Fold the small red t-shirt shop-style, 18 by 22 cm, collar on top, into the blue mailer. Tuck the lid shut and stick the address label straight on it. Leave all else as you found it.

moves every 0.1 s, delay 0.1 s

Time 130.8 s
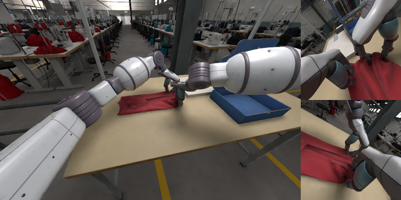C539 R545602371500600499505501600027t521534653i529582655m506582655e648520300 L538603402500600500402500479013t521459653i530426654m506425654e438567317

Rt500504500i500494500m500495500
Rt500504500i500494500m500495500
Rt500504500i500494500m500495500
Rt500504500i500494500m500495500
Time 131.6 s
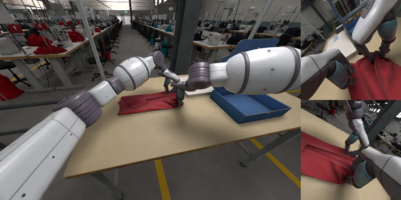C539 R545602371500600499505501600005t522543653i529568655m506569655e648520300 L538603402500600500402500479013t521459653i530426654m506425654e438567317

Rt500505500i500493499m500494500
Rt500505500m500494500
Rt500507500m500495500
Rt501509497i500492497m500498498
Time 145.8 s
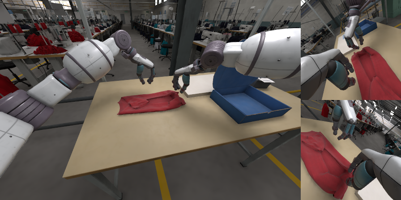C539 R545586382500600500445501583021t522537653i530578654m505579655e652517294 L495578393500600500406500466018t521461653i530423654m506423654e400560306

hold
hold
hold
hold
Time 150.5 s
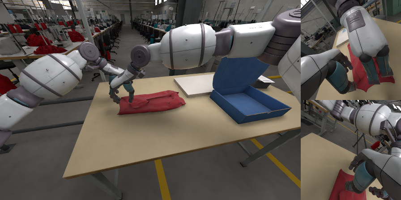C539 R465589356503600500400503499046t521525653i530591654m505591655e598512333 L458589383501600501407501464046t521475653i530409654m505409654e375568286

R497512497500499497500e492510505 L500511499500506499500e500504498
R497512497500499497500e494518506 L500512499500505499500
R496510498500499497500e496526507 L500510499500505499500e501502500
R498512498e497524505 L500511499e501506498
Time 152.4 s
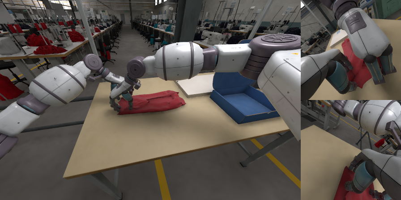C539 R463601354508600500400508497046t521525653i530591654m505591655e594526337 L458601383503600500403503474046t521475653i530409654m505409654e376574285

hold
R500501500 L500501500
R501503500 L500503500
R501504500 L500505500
R501505500 L500505500
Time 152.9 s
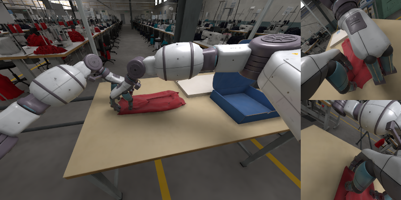C539 R463602355508600500400508497046t521525653i530591654m505591655e594526337 L459601383503600501403503474046t521475653i530409654m505409654e376574285

R500505500 L500505500
R500505500 L500505500
R500504500 L500505500
R501504500 L500505500
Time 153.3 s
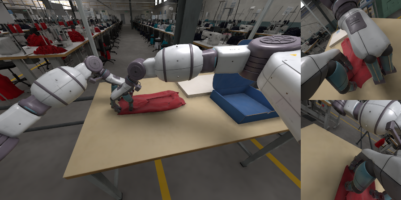C539 R463604355508600500400508497046t521525653i530591654m505591655e594527337 L459603383503600500403503474046t521475653i530409654m505409654e377575285

R501505500 L500505500
L500505500
Rm501501500 L500505500m501500501
Ri500501501 Lt501500500
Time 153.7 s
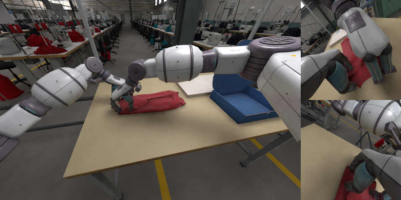C539 R463604355508600500400508497046t521525653i530591654m506591654e595528337 L459604383503600501403503474046t521475653i530409654m506409654e377576285

hold
L500506500m500499501
hold
Lt501499501
hold
Ri501502500
Lt502500500
R501506500 Lm500498501
R501506500500500502500m499500500 L500506500i500499501
Ri500502501 L500505500
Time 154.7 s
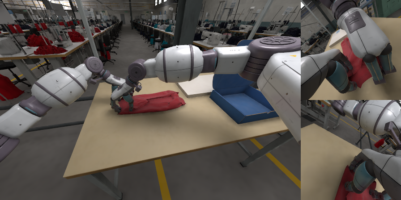C539 R463604355507600500400507497046t521524653i530591654m506591655e595528337 L459604383503600501403503474046t521475653i530409654m506409654e377576285

R501505500500499501500
hold
hold
R500505500499500499500 L500506500
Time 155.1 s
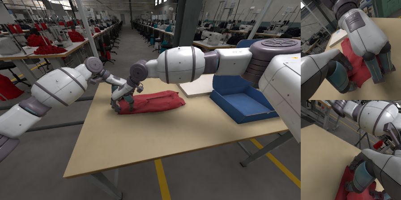C539 R463604355504600501400504496046t521524653i530590655m505591654e596529337 L459604383503600501403503474046t522475653i530409655m506409655e376576285

Ri500503501 Li500499500
hold
Rt500501500
Ri501504500
R501506500500500500500 Li500499499
R501506501500500502500 Lt500501500
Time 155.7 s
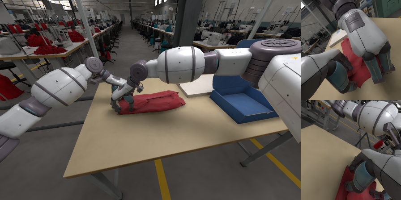C539 R463604355504600500400504497046t521525653i530590655m505591654e596529337 L459604383503600501403503474046t522475653i530409655m506409655e376576285

R501506500500500502500i501504500 Lm499498501
R500505500 L500505501
hold
R500505501 L499506501
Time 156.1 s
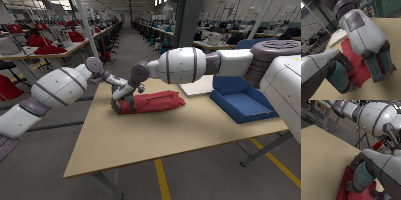C539 R463604355502600500400502497047t521525653i531594654m505591654e598530336 L459604383503600501403503474046t522475653i530408654m505409654e376576285

Ri500500501 Li500500501m500497501
hold
Rt501500500i499499501
R500505501i499499500 Lm501498501
Lt500501500
R501505501t501504500i500495499m500496500 L500506501t500497500i500504500m500503500
R502505501t501505500i500493500m500495500 L502506501t499495500i500506500m500505500
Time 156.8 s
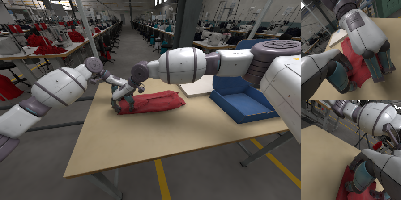C539 R463604355502600500400502497047t521525653i530592655m505591654e598530336 L459604383503600501403504474046t522475653i530409655m506409655e376576285

R503505501m500495500 L503505501i500506500m500505500
R504505501500500501500t501505500i500495500m500495500 L503506501t500495500i500506500m500505500
R504505501i500493500m500495500 L503505502t500495500i500506500m500505500
R504505501t500504500i500493500m500495500 L503506502i500507500
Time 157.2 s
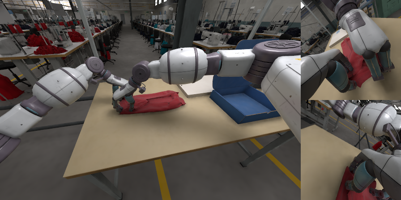C539 R465604355502600501400502497036t521529653i530585655m505585654e599530336 L460604383503600501403503474036t521472653i530415655m506414654e377576285

R503505501t500504500i500494500m500495500 L503506502t500495500i500507500m500504501
R503505501t500504500i500493499m500495500 L503506501t500495500i500507500m500504501
R504505501t501504500i500493499m500495500 L503506501t500494499i500507499m500504500
R504505501t501504500i500494500m500495500 L502506501t500495500i500508499m500505500
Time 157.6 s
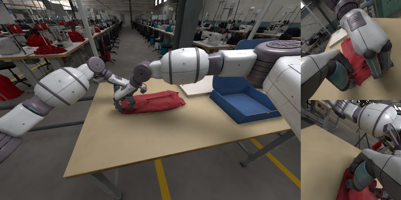C539 R466604355502600501400502497024t521533653i530577655m505578655e600530336 L461604384503600501403504474024t522466654i530423655m506420654e378576286

R504505501t500504500i500495500m500495500 L502506502t500495500i500507499m500504500
R503505501t500503500i500495500m500495500 L502505502t500496500i500506500m500504501
R504505501t500503501i500493500m500495500 L503506502t500494500i500505500m500504501
R504505501t500503501m500494500 L503506502t500494500i500506500m500504501
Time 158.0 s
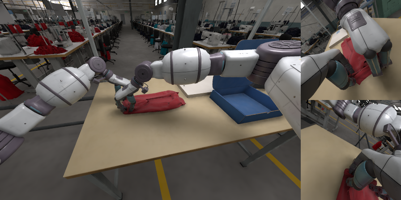C539 R467604355502600501400502497014t521538653i530572655m505572655e601530335 L463604384503600501403503474014t522462654i530430655m506426654e379577287

R504506501t500504500i500492499m500494499 L502506501t499494500i500506500m500504501
R504506501t500505500i500491499m500494500 L502506501t499493499i500506499m500505500
R504505501t500505500m500494500 L503506502t499492499i500506499m500505500
R504505501t501505500i500495499m500495500 L503506502t500497499m500505500
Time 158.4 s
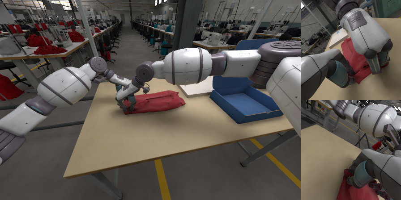C539 R468604355501600501400501497003t521543653i530566656m505566655e602530335 L464604384503600501403503474005t522459654i530435655m506432654e379577287

R504506501t501502500m501498499 L502506502i500502499m500505500
Rt502513496i499488496m501494497 Lm500502500
R502505501t503524491i499480492m501490495 Lt501483496i500509497m500502499
Rt504532487i498475489m501487494 Lt502471491i499514494m500505497
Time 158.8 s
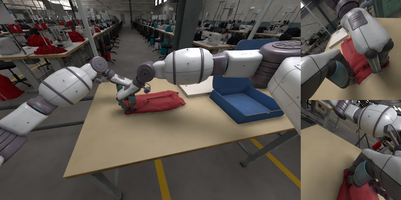C539 R469604355501600501400501497000t521545653i530565656m506564655e603530334 L465604385503600501403503474003t522461654i530439654m506436654e380577288

L500506501t503462486i499520491m501508496
R501506500i495478490
R501506501t505532487 Lt504463486
Lt504463485
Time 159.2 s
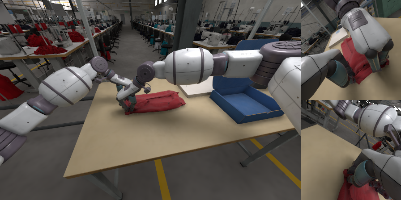C539 R469604355501600501400501497000t519545653i530563655m506562655e604530334 L464604384503600501403503474000t521459654i528439654m507439653e380576288

Lm500506497
Rm501489494
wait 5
R501505501 L501505501
R502501502 L501501502
R503496502 L502496502500501500500
R503492501 L502492502
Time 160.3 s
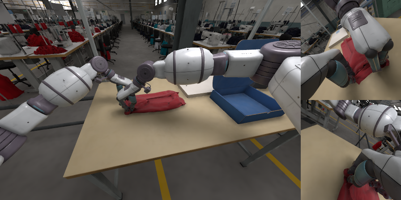C539 R470604355501600500400501497000t519545653i530563655m506562655e604530334 L465604384503600500403503474000t521458654i528438654m506439653e380576288

R502489500499500501500 L502489500500500501500i500522490
R502488500 L502488500
R502489500 L502489500500500501500
R502489500 L502490501
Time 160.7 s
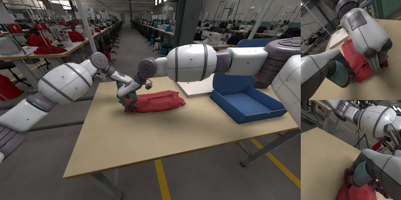C539 R471599355501600500400501497000t519545653i530563655m506562655e605528333 L465599384502600500403502474000t522458654i529438655m506439653e381574289

R503488501 L502489501500500501500
R506484502 L506485502
R510482502e510496495 L510481502
R512480502e512496494 L512480502
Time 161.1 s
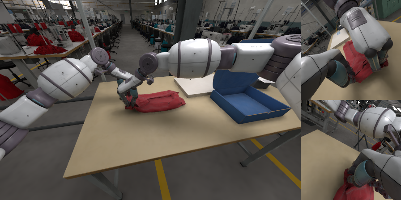C539 R473594355501600500400501496000t519545653i530563655m506562655e607526332 L467594385501600500403501474000t522458654i529438655m506439653e382572291

R513481502e511495494 L513480502
R512480503e510493494 L513480503
R512480502e510493494 L512480503
R512480502e510494495 L511481503
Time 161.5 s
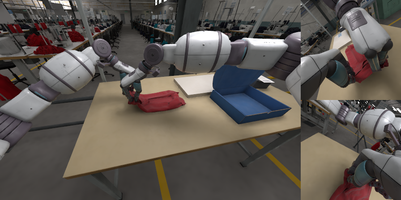C539 R478586356500600500400500497000t519545653i530563655m506562655e611524329 L472586386500600500403501474000t522458654i529438655m506439653e385567295

R512480502 L512480503
R512480503 L512479503
R512480502 L512480502
R512480502 L512480502e508487508
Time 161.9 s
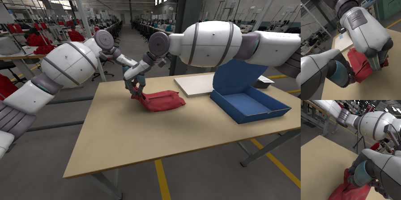C539 R483577357500600500400500497000t519545653i530563655m506562655e615521327 L477577387500600500403500474000t522458654i529438655m506439653e389563298

R512481502 L511482502e508487508
R508488502 L507489502e505491505
L503496501
hold
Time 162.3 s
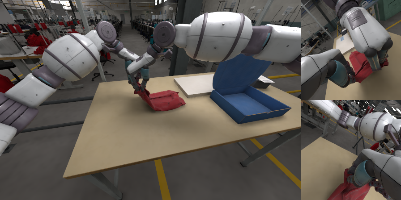C539 R486571358500600500400500497000t519545653i530563655m506562655e618518325 L481571388500600500403500474000t522458654i529438655m506439653e391558302

hold
hold
hold
hold
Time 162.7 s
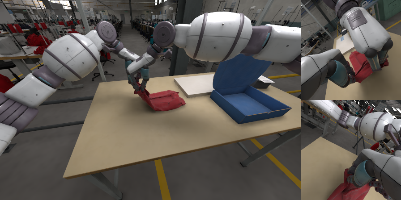C539 R486571358501600500400501496000t519545653i530563655m506562655e618518325 L481571388500600500403500474000t522458654i529438655m506439653e392558301

hold
R500500500
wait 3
R507492501500500501500 L506492501500500499500
R513485502500500502500 L512485502
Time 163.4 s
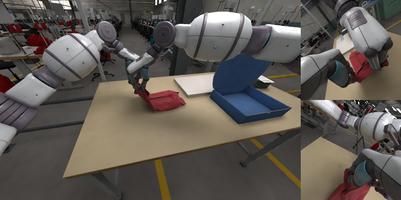C539 R487571358501600500400501496000t519545653i530563655m506562655e619518325 L481571388501600500403501474000t522458654i529438655m506439653e392558301

R517480502 L516480503500500499500
R517481502499501502500 L516480503501499499500
R515481503499501502500 L514480503501499498500
R515481503e512501492 L513481503
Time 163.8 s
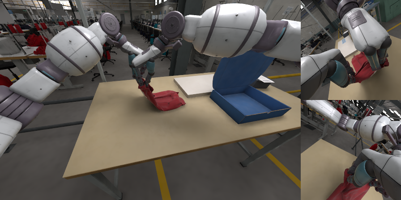C539 R493563359497600499400497497000t519545653i530563655m506562655e623517321 L487563389502600501404503473000t522458654i529438655m506439653e395555304

R515481503500500501500 L514481503500500498500
R516481503499500502500 L515481503500499498500
R515480503 L515482503500499498500
R515481502499500502500 L515481503501499498500
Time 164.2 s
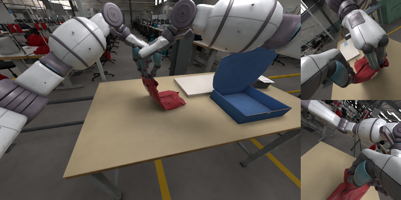C539 R499555361495600499400495497000t519545653i530563655m506562655e628517318 L493555390505600501404505472000t522458654i529438655m506439653e400551307

R515482502 L515481502e509488505
R516482503500501502500 L514481502501499498500e509486506
R515481503 L514481503
R515480503500500502500 L515481503
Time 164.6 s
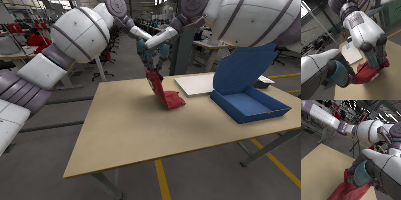C539 R505547362492600498400492498000t519545653i530563655m506562655e632516315 L500547391508600502404508471000t522458654i529438655m506439653e404546310

R515481502499500502500 L515481503500499498500
R517482502 L515482503
R516481503499501501500 L515481503501499498500
R516480503500501502500 L515480502501499498500
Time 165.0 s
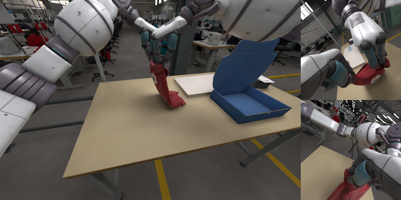C539 R512539363490599498401490498000t519545653i530563655m506562655e636515311 L506539392510600502405510471000t522458654i529438655m506439653e410542312

R516481502500501502500e507502494 L515481502501499497500
R516481502499501502500 L516482502500499498500
R517482503499501502500 L515482503500499498500
R517481503 L515481503501499498500
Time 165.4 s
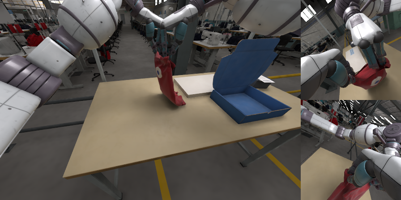C539 R518531364487599497401487500000t519545653i530563655m506562655e639515309 L513531393513599502406513469000t522458654i529438655m506439653e415538314

R516482502499501501500 L516481503501498498500e511485503
R516481502499501502500 L515480503501498498500
R516481502 L515480502501499498500
R516481502500501502500 L515482502500499498500
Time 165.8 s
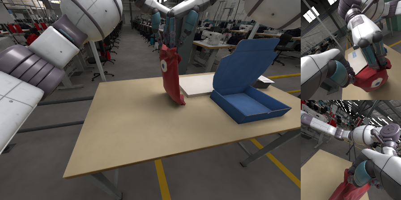C539 R525523365484599496401484501000t519545653i530563655m506562655e641514306 L519523395515599503407516467000t522458654i529438655m506439653e420532316

R514482501 L513482502500499498500
R512483499499501501500 L511484500500499498500
R509483499499500501500 L509484499
R508483499 L508483498501499499500
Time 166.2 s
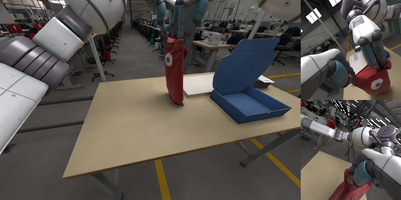C539 R530516366482598496402482503000t519545653i530563655m506562655e643513303 L524516395518598503408518466000t522457654i530438655m506439653e425528317

R509484498500500501500 L509483498501498499500
R510484498500501501500e503501497 L509484499500498498500
R510483499500501501500 L509484499
R509484499499501501500 L509484499500499499500
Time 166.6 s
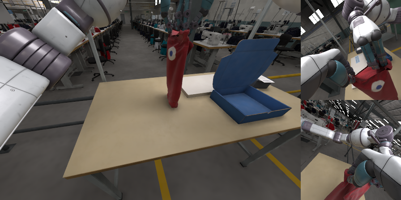C539 R534509365480598496402480503000t519546653i530563655m506562655e644512302 L528509394520598504409520464000t521457654i530438655m506439653e428524317

R506484498 L506484498
R504485496500500501500 L503484497501500499500
R503485495500500501500e500498499 L502484496501500498500e500490498
R503485496499500502500e500498499 L502485496
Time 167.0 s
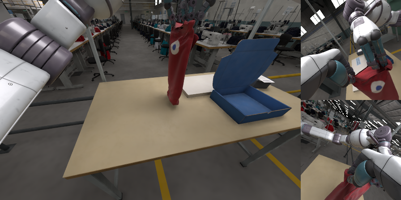C539 R536503364479598496402479504000t519546653i530563655m506562655e644510302 L531503393521598505409521464000t521457654i530438655m506439653e431520317

R503485496 L502485496500500498500
R502485496 L502485496
R502485496500500501500 L502485496
R502486496 L502486496501500499500
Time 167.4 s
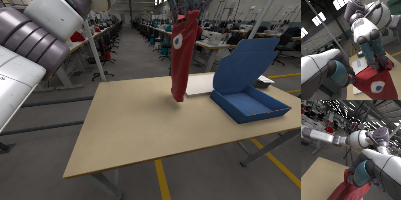C539 R537496362477597495403477504000t519546653i530563655m506562655e644508301 L532496392523597505410523463000t521457654i530438655m506439653e432516316

R502491497500500501500 L501491497
hold
hold
hold
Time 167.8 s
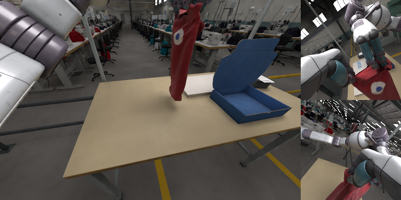C539 R538493362476597495403476504000t519546653i530563655m506562655e644507301 L532493391524597506410524464000t521457654i530438655m506439653e432514316

hold
hold
hold
hold
